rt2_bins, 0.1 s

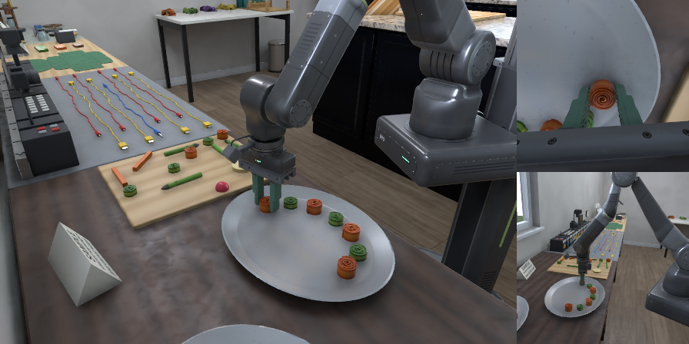R 524 148 26, 0 0 -100, 64 -77 0, 31. Camera 631 792 461, -12 -87 -49, -99 15 -2

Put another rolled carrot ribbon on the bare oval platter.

0 128 128 127 128 128 128 157
